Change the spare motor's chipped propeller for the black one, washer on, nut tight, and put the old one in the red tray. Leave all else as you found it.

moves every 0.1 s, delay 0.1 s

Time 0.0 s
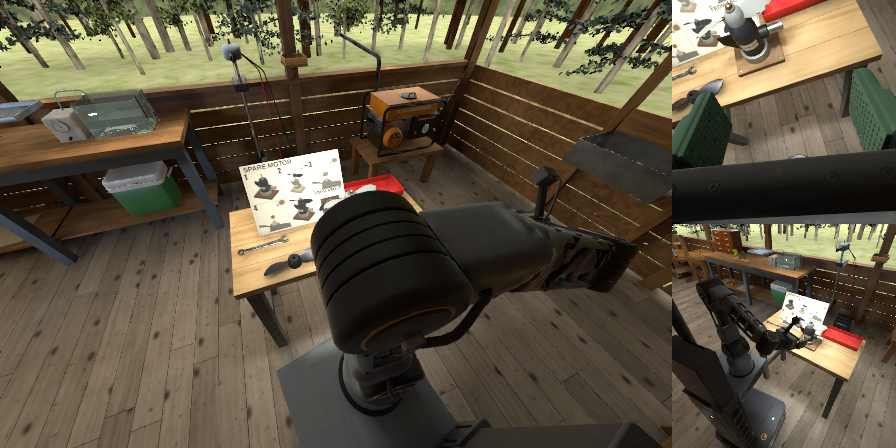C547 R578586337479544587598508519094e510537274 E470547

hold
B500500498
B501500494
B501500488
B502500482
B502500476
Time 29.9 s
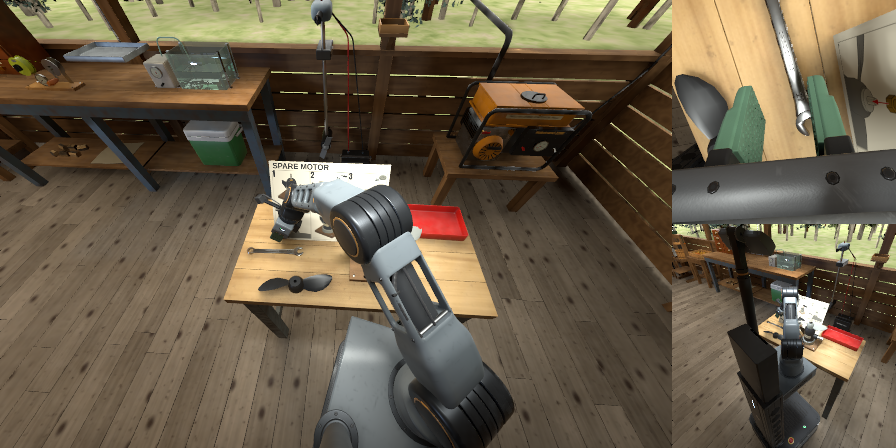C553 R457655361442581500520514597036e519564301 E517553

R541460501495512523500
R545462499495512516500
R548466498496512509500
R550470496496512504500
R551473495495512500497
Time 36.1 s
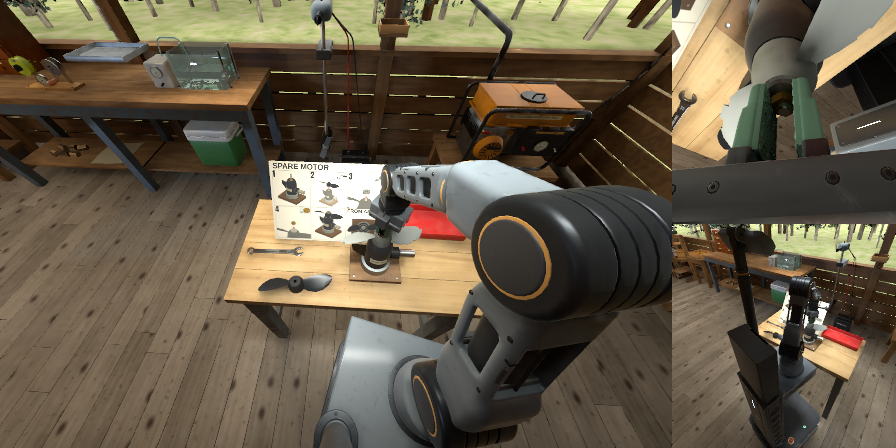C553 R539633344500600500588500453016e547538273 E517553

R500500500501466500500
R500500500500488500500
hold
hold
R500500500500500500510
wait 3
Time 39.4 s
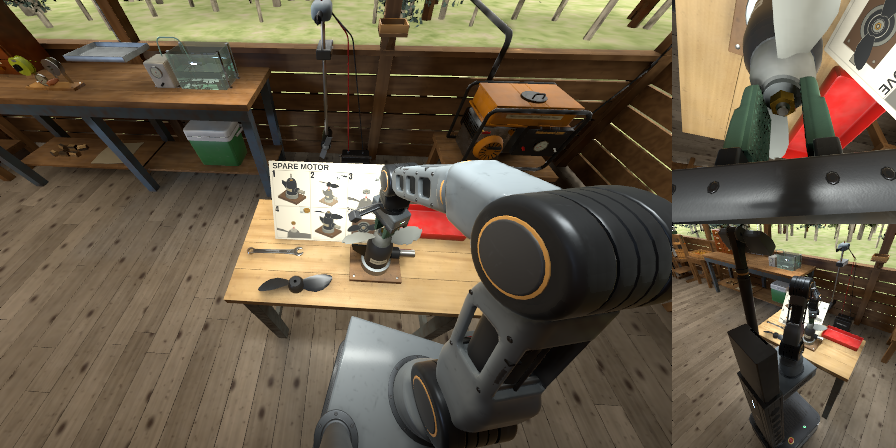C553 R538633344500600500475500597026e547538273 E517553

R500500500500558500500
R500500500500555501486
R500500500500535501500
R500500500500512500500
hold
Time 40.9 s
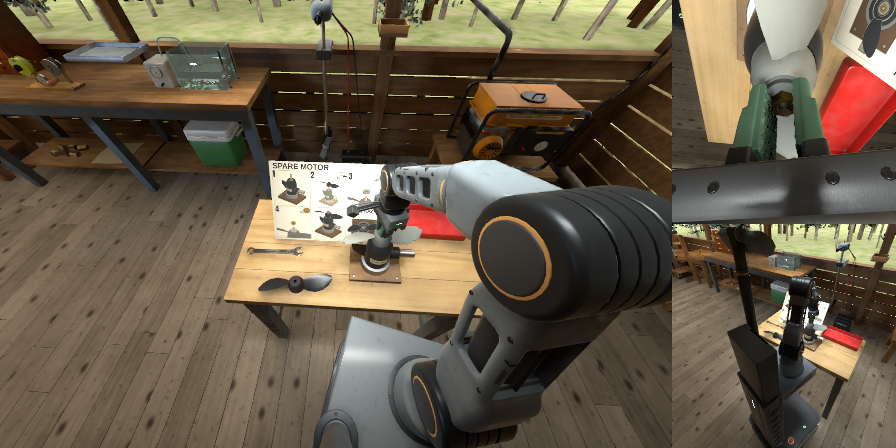C553 R538633344500600500451500587016e547538273 E517553

R500500501501442500500
R500500501501442499500
R500500501501441499500
R500500501501442499500
R500500501500442500500
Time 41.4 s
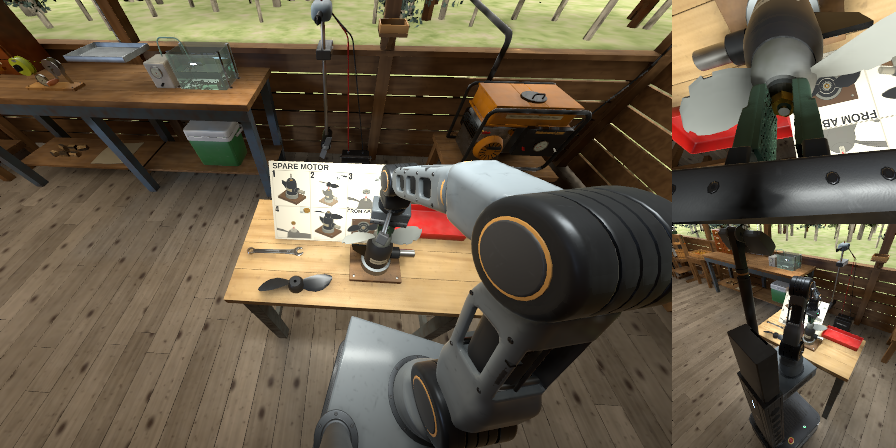C553 R538633344500600500400500497016e547538273 E517553

R500500501500441500500
R500500501501441499500
R500500501501441499500
R500500501501442500500
R499500501501442500500
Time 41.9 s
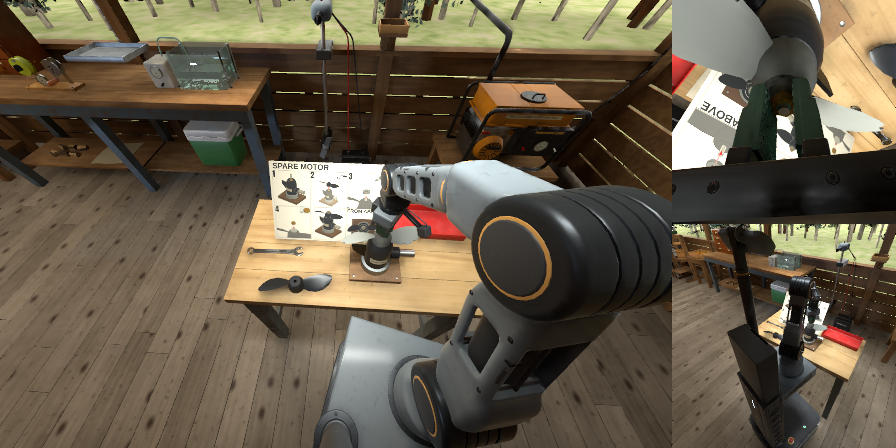C553 R539633344500600500457500410016e547538273 E517553

R499500500501441499500
R499500500501441499500
R499500500500442500500
R500500500500442500500
R500500500500441500500
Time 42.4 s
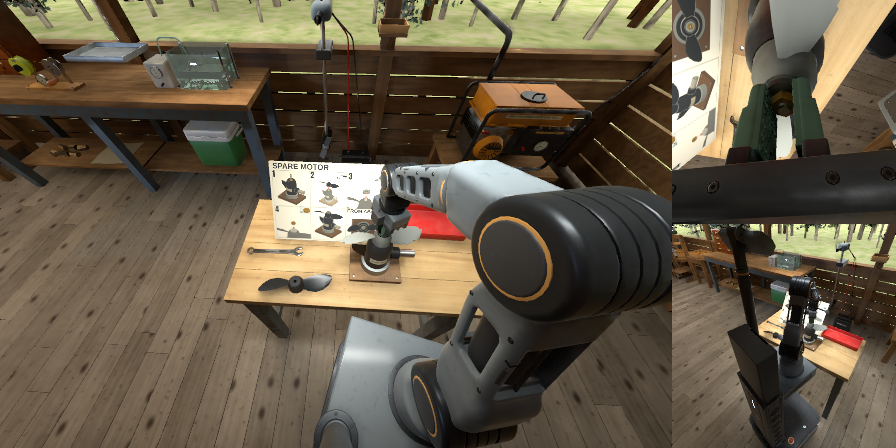C553 R539633344500600500568500427016e547538273 E517553

R500500500501441499500
R500500500501446499500
R500500500500466500500
R500500500500487500500
R500500500500498500500
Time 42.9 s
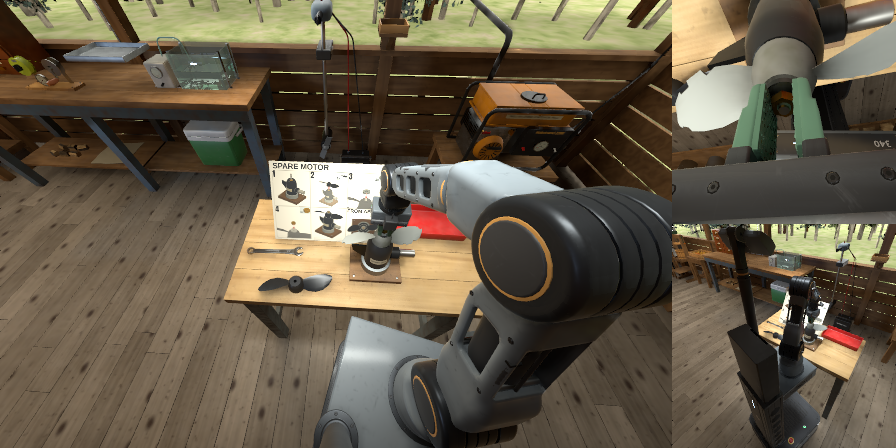C553 R539633344500600500600500492016e547538273 E517553

hold
R500500500500500500510
hold
hold
hold
hold
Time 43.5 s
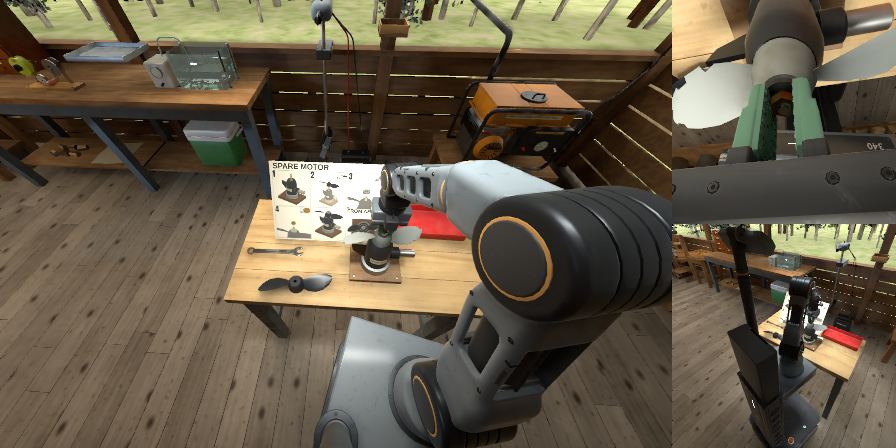C553 R539633344500600500600500493025e547538273 E517553

hold
R500500500500504500500
R500500500500524500500
R500500500500546500500
R500500500500557501500
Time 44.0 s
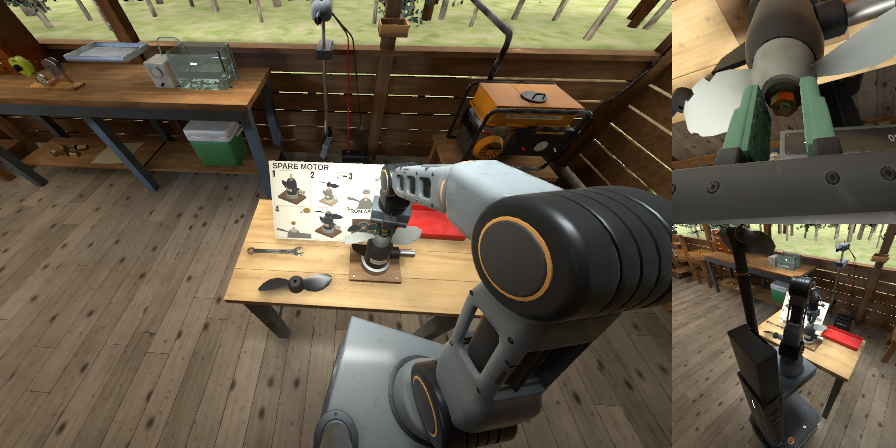C553 R538633344500600500586500450026e547538273 E517553

R500500500500558501500
R500500500499559501500
R500500500499558500500
R500500500500559500500
R500500500500559500500
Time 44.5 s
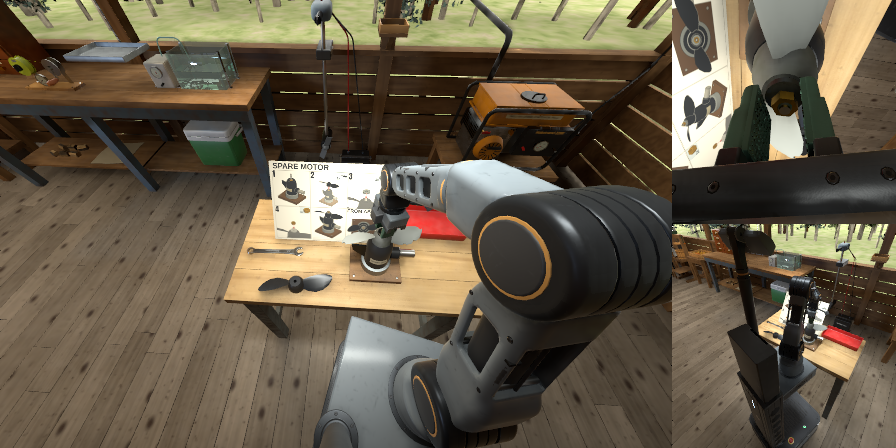C553 R538633344500600500505500400026e547538273 E517553

R500499500500558501500
R500500500500558501500
R500500500500558501500
R500500500499558501500
R500500500499559501500
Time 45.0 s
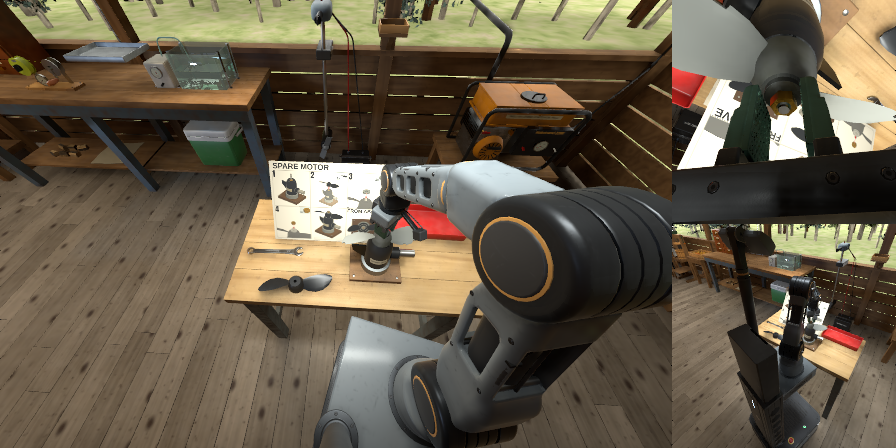C553 R538633344499600500409499458026e547538273 E517553

R500500500499559500500
R500500500500559500500
R500500500500558500500
R500500500500558501500
R500500500500558501500
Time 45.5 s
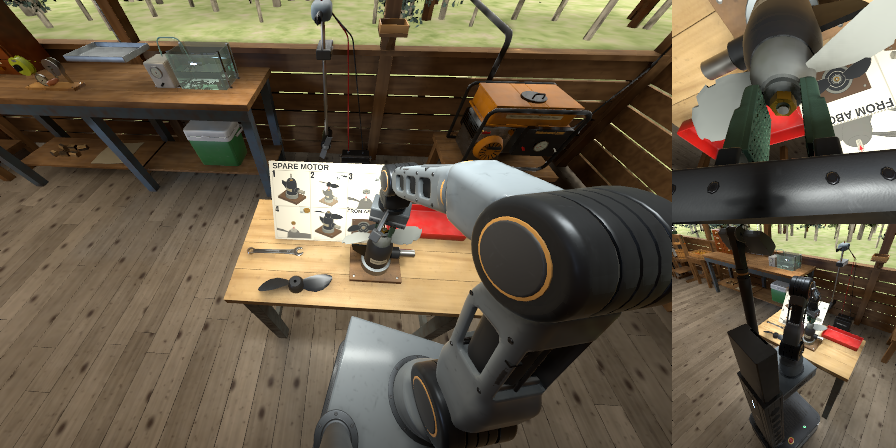C553 R538633344500600500415500553026e547538273 E517553

R501500500500558501500
R500500500499558500500
R500500500499558500500
R500500500500558501500
R500499499500558501500
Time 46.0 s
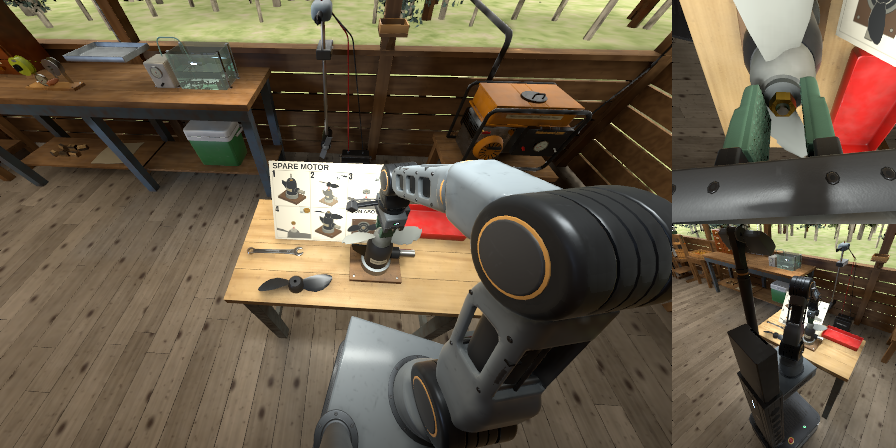C553 R538633344500600500518500598026e547538273 E517553

R500499500500555500486
R500500501500534500500
R500501500500513500500
hold
hold
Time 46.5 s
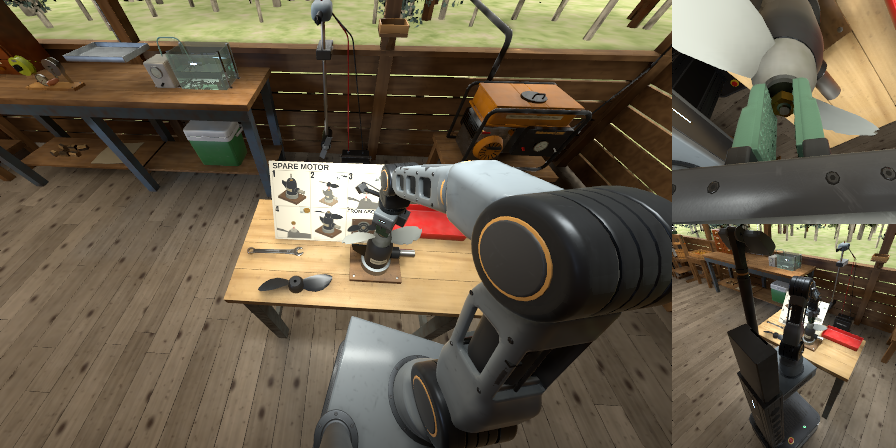C553 R538633344500600500557500582016e547538273 E517553

hold
R501500500500495500495
R501500500500475500500
R501500500500454499500
R501500500500444499500
R501500500501441500500
